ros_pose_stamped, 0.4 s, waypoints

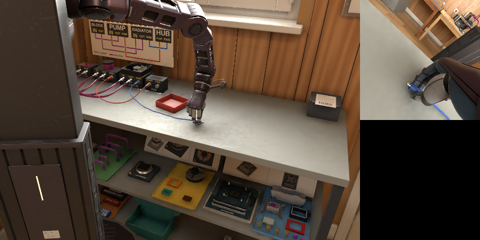R 216 -489 15, 0 0 -100, -87 48 0, 7, tips 13 28 105, 21 48 106, 5 49 106, -8 34 52, -17 33 47. Base. Camera -840 -321 592, 88 -8 -48, -8 -100 2
pose: {position: {x: 0.2159, y: -0.4895, z: 0.0150}, orientation: {x: 0.508, y: -0.862, z: -0.001, w: 0.000}}
gripper: {position: 0.0075}
thumb: {thumb_x: 0.0126, thumb_y: 0.0283, thumb_z: 0.1047}
index: {index_x: 0.0207, index_y: 0.0480, index_z: 0.1059}
middle: {middle_x: 0.0052, middle_y: 0.0487, middle_z: 0.1056}
ring: {ring_x: -0.0080, ring_y: 0.0341, ring_z: 0.0522}
little: {little_x: -0.0174, little_y: 0.0333, little_z: 0.0470}
base: {forward: 0.0000, left: 0.0000, turn_left: 0.000}

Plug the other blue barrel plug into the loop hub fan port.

pose: {position: {x: 0.2301, y: -0.4729, z: 0.0637}, orientation: {x: 0.552, y: -0.834, z: 0.018, w: -0.010}}
gripper: {position: 0.0000}
thumb: {thumb_x: 0.0148, thumb_y: 0.0458, thumb_z: 0.0985}
index: {index_x: 0.0184, index_y: 0.0383, index_z: 0.1024}
middle: {middle_x: 0.0048, middle_y: 0.0410, middle_z: 0.1017}
ring: {ring_x: -0.0080, ring_y: 0.0341, ring_z: 0.0504}
little: {little_x: -0.0172, little_y: 0.0332, little_z: 0.0456}
base: {forward: 0.0000, left: -0.0001, turn_left: -0.001}
